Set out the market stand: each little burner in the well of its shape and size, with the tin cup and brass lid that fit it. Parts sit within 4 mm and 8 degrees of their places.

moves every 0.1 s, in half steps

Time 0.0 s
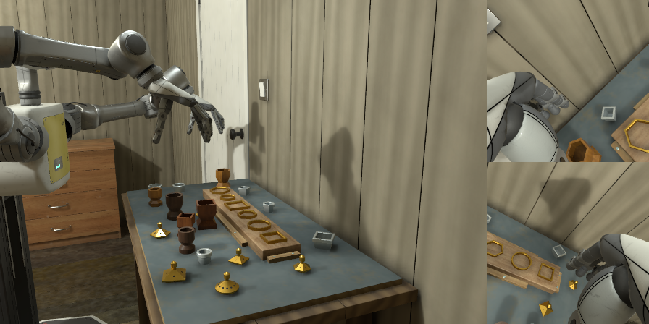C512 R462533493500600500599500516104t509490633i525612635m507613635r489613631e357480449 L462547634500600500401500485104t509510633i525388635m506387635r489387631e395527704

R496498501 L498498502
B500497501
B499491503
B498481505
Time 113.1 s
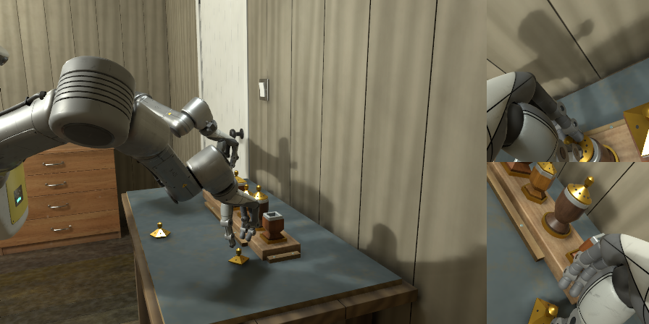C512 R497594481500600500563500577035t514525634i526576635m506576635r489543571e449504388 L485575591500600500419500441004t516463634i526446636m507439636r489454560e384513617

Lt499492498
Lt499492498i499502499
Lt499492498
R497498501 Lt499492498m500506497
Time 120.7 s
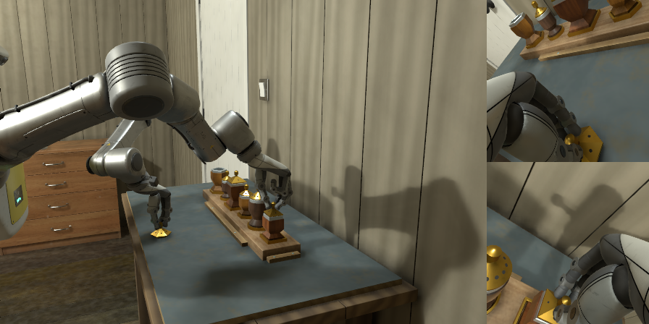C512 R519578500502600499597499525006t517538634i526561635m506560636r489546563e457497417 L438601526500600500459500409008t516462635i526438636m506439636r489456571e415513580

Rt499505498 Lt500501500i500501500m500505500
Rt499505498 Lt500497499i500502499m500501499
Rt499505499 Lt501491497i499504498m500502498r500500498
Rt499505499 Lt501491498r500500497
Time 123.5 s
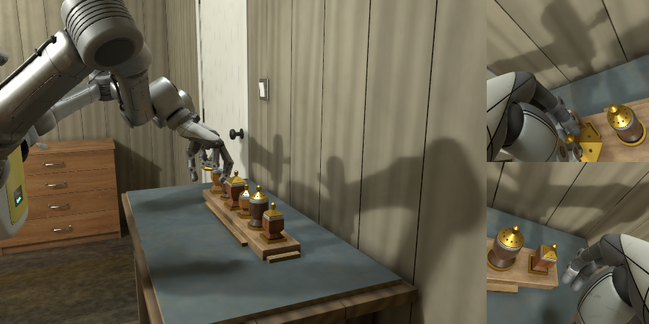C512 R478558496501600500599499487055t513515634i526586635m507586636r489543571e445477414 L469568601499600500427499431005t517461634i525439636m507440635r489453561e371501622

R494500498 L537474583501512498500e492502505
L530490567501508498500t500491498i499506498m500503499e503510503
L522508549e507516503
L513516528
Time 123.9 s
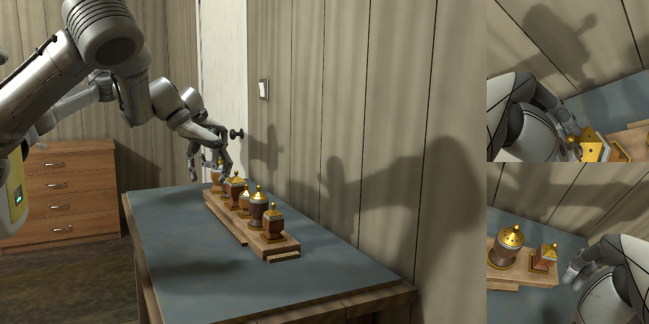C512 R478558496500600500599500487055t513515634i526586635m507586636r489543571e445476415 L475567614499600500424499435005t517461634i526439636m507440635r489453561e369502623

L505520508
R497498497 L501512498
hold
L497498497
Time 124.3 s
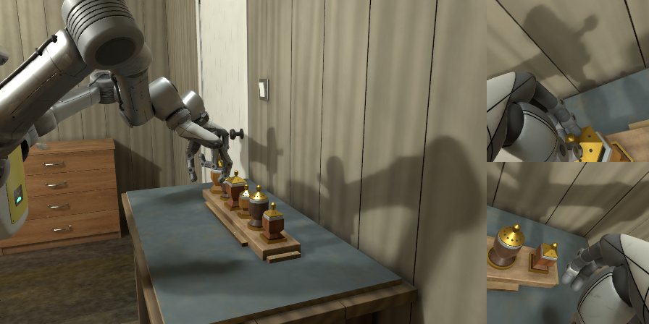C512 R477558496500600500599500487055t513515634i526586635m507586636r489543571e445476414 L476570616500600500424500435005t517461634i526439636m507440635r489453561e370503623

hold
hold
hold
L500498496
L500496494
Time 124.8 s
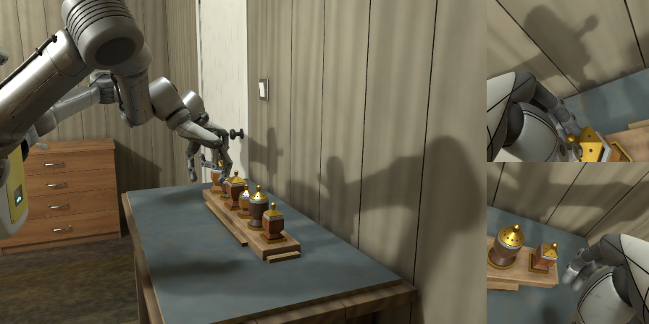C512 R477558496500600500599500487055t513515634i526586635m507586636r489543571e445476414 L476570616500600500424500435005t517461634i526439636m507440635r489453561e370504623

R499500497
hold
R499498497
hold
L497500497
L495502496501500498500
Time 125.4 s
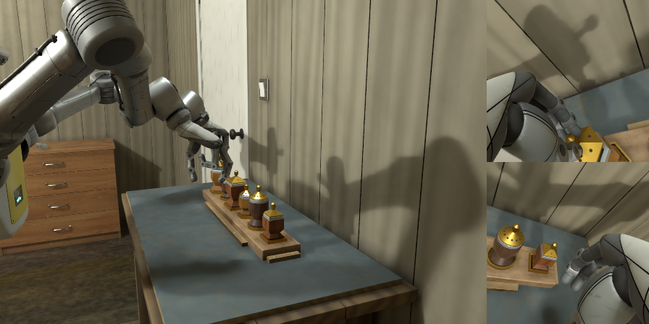C512 R478558496500600500599500487055t513515634i526586635m507586636r489543571e445476414 L476570615500600500424500435005t517461634i526439636m507440635r489453561e370504623

L495506496
L497508497
L499506497
L499506497
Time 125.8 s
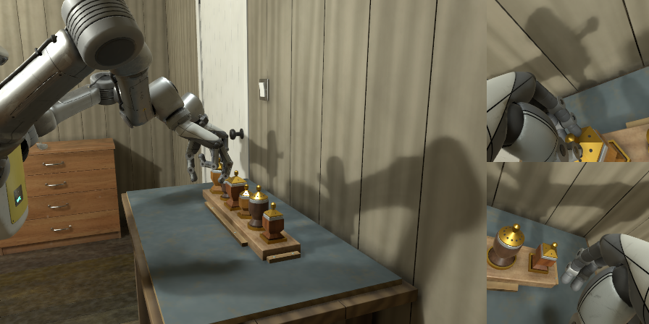C512 R478558496500600500599500487055t513515634i526586635m507586636r489543571e445476414 L475572615501600500424501435005t517461634i526439636m507440635r489453561e370505624

L499504497
L497502497
hold
L498498499
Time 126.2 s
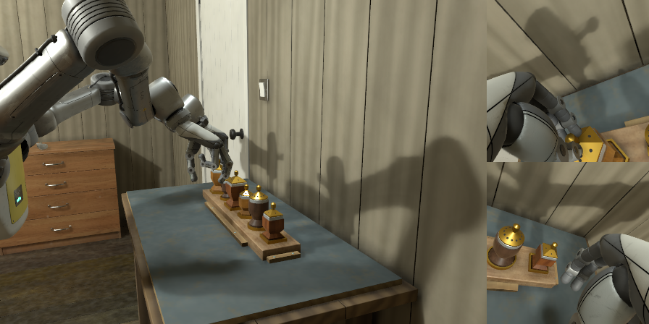C512 R478558496500600500599500487055t513515634i526586635m507586636r489543571e445476414 L475573615501600500424501435005t517461634i526439636m507440635r489453561e370505624

hold
hold
L499498497t500493498i499505499
L499500497t500497499i500502499m500501499
Lt500501500i500500499m500499500
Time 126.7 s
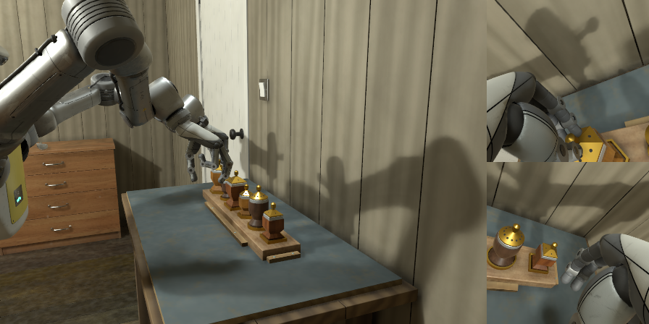C512 R478558496500600500599500487055t513515634i526586635m507586636r489543571e445476414 L475573615501600500424501435006t517461634i526439636m507440635r489453561e370505624

L498496499i500499500
L496488499m500499500
L496476499t500501500i500499500m500499500
L489460496t500502500i499498500m500497500
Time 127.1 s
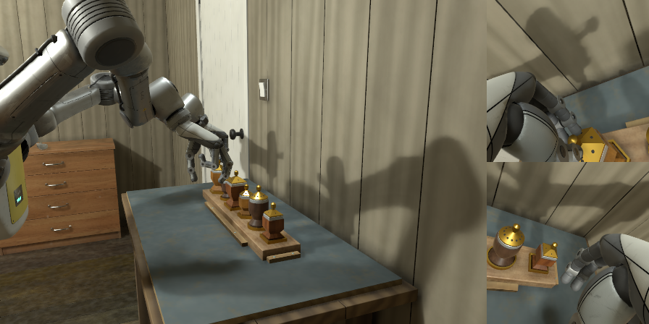C512 R478558496500600500599500487055t513515634i526586635m507586636r489543571e445476414 L475571615501600500424501435009t516463635i526437636m507438635r489453561e369504624

L478448492500498500500t499506500i499493500m500494500r500501502
L454448487500494500500t499508500i500491500m500491500r500502505e470470501
L430454482500490500500t498510500i500490500m500489500r500501506e455468506
L412466479499488502500t498510500i500490500m500489500r500501506
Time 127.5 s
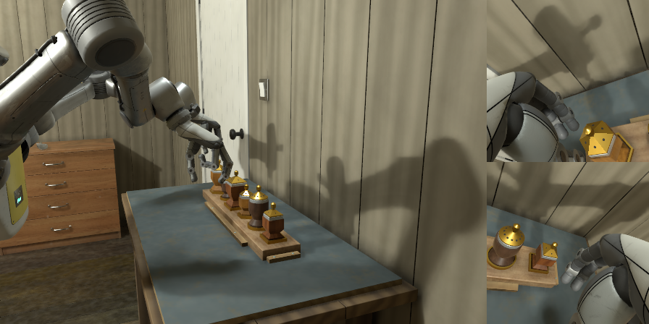C512 R478558496500600500599500487055t513515634i526586635m507586636r489543571e445476414 L466561612502600500427501432026t515471635i526428636m507429635r489455565e361498625

L404478476499488502500t498510500i500490500m500489500r500501505
L406490477499490502500t498511499i500490499m500489500r500502504
L410496479499490504500i500492500
L424498482499492504500t499504500e455492506
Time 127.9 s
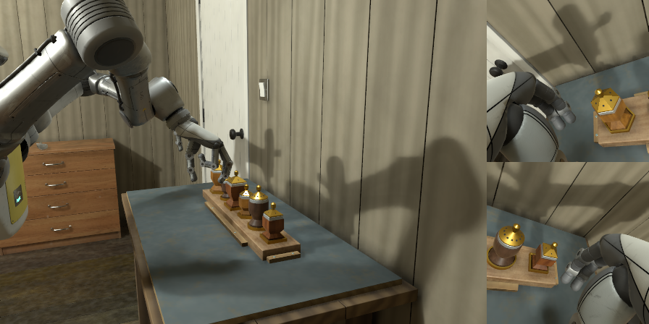C512 R477558496500600500599500487055t513515634i526586635m507586636r489543571e445476414 L448558608502600500432501427049t513482634i526417635m507416635r489457571e347497628

L438500483499494502500t500501500
L458500486
L475500493
L489500496
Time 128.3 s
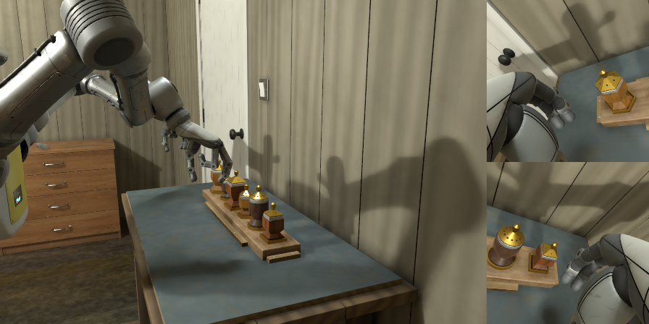C512 R477558496500600500599500487055t513515634i526586635m507586636r489543571e445476414 L437558606501600500435500424054t513484634i526414636m507414635r489457571e340496629

L495500496
L497498497
hold
hold
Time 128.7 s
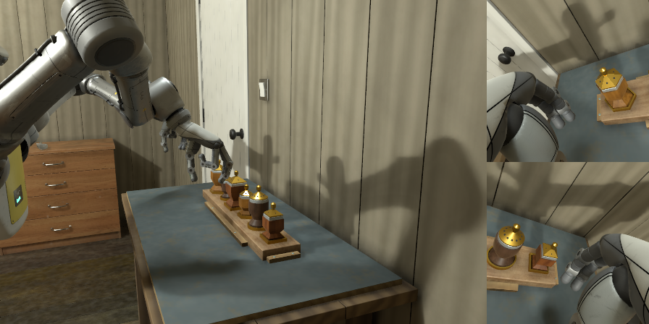C512 R478558496500600500599500487055t513515634i526586635m507586636r489543571e445476414 L436558605500600500435500424054t513484634i526414636m507414635r489457571e340496629

hold
hold
hold
hold
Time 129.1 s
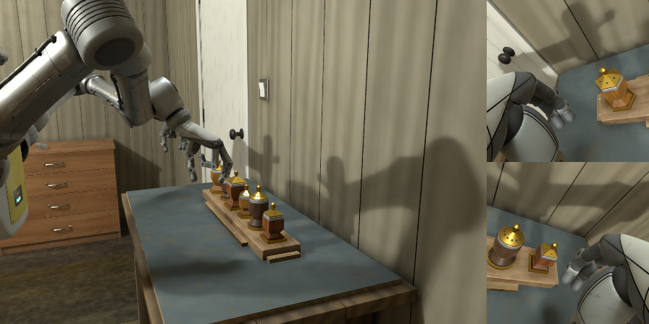C512 R478558496500600500599500487055t513515634i526586635m507586636r489543571e445476414 L436558605500600500435500424054t513484634i526414636m507414635r489457571e340496629

done
